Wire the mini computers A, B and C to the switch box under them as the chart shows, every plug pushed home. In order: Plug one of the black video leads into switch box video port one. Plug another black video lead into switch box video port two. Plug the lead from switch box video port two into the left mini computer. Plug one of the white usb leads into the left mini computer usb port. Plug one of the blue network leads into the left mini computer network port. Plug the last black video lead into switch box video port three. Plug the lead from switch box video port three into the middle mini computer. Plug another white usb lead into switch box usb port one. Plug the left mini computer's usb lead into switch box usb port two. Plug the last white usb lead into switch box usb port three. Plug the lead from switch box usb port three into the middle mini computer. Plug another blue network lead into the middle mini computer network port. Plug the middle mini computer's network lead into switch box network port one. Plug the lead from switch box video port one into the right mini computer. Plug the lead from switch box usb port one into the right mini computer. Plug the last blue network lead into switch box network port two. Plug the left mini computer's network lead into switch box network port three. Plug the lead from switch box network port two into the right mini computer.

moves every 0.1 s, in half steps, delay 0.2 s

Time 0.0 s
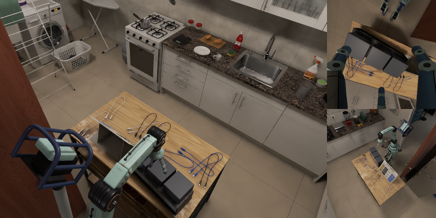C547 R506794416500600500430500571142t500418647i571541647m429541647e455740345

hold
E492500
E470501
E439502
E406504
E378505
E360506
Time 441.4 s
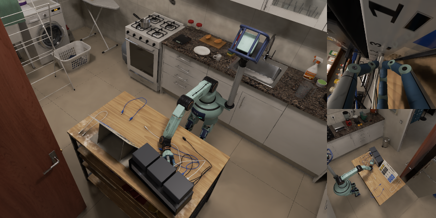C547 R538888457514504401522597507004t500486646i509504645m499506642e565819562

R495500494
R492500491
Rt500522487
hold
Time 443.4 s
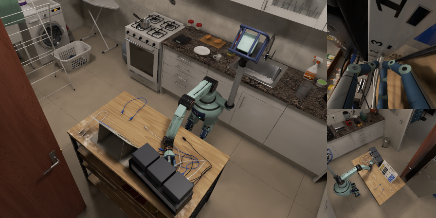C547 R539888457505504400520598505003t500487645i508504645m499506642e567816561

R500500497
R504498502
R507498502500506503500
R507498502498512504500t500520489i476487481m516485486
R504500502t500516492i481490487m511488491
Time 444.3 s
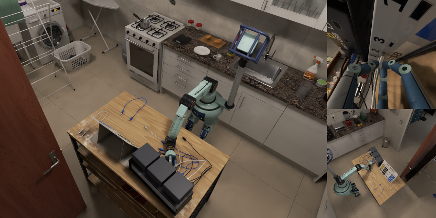C547 R540888457500503400519598503004t500486646i509504646m499506642e568814560

R493500495t500518490i479489485m513487489
Rt500520488i477487482m516486486
Rt500522487i474486480m518484484
R496500495t500523486i473485478m519483482
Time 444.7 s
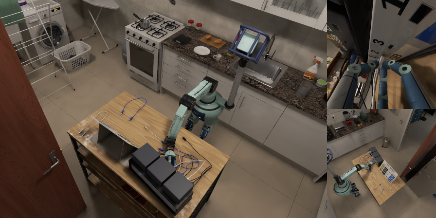C547 R539888456500503400519598503004t500486646i509504646m499506642e568815560

hold
hold
R494500492
R491500489
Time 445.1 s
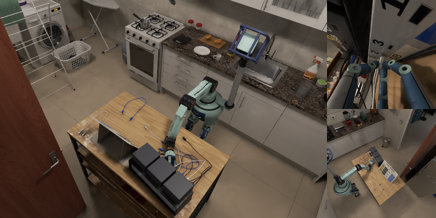C547 R539888456500503400519598503004t500487646i508505645m499506642e568815560

R489500486501502502500
R487500485
Rt500522487
hold
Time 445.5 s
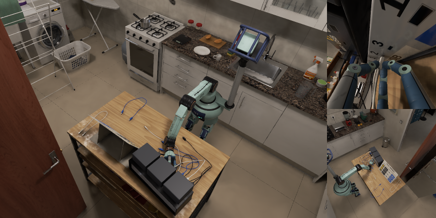C547 R538888456500503400518598503003t500487645i508505645m499506642e568816560

Ri474485478
hold
hold
R495500494t500513493i484491489m511490491
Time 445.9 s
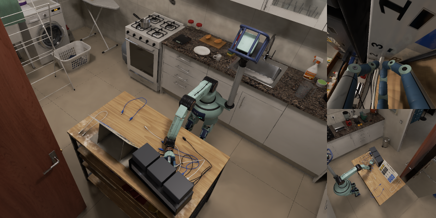C547 R538888455499504400518598503003t500487645i508505645m499506642e568816559

R499500496t500501499i498499499m501499499
R500500497t500498500i501501500m499501500
R502498499t500496500i503502500m497502500
R503498500t500491500i509505500m489504502
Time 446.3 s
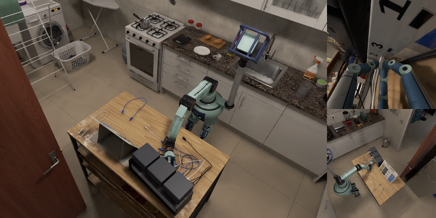C547 R538888455499504400518598503006t500486646i509505646m498507643e568816559

R504498502t500482500i515509500m479508503
R505500506t500488501m476509504
R505500512m484505502
R503496526m493501501
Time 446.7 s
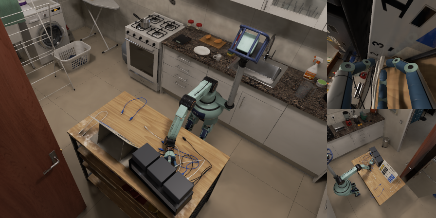C547 R538888455499504400518598503033t500472646i520512646m484513645e568815559

R504494536i502501500
R502492537505498509500
R502494534510496518500
R501492536513494525500
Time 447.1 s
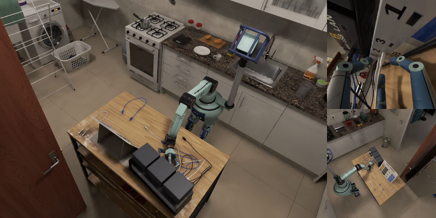C547 R539887461499504400517598504046t500469647i526515646m473516646e568811561

R501494536517492530500
R500490531517492533500
R499490527517494533500
R498488523517494533500
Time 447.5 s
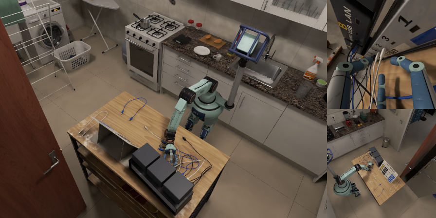C547 R539886469502515401497599515046t500469647i527515646m473516647e567802565

R500486518517494533500
R500486516515494531500
R500486513518494532500
R501486507518494532500
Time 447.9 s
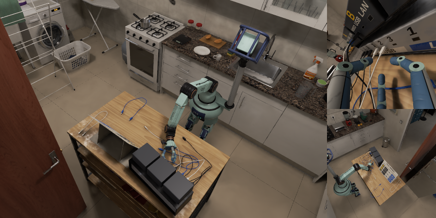C547 R539883474501527404472592525046t500469647i527515646m473516647e568793568

R500486503517494533500
R500484500517494533500
R502482499518494532500
R503484497517494530500
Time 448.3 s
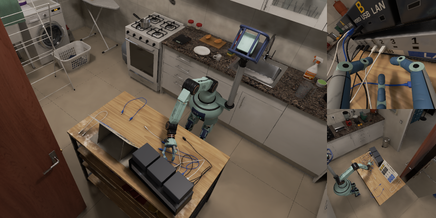C547 R539881476498539408449579534046t500469647i527515646m473516647e571785571

R503484495515494531500
R501482492517494533500
R502482490517494533500
R504482489517496533500
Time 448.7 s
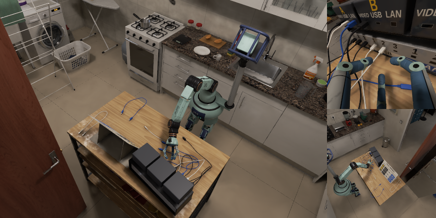C547 R539878475493547412433563539046t500469647i527515646m473516647e576778572

R505482491517496530500
R505482491514496527500
R504486492511496522500
R502494496507498512500
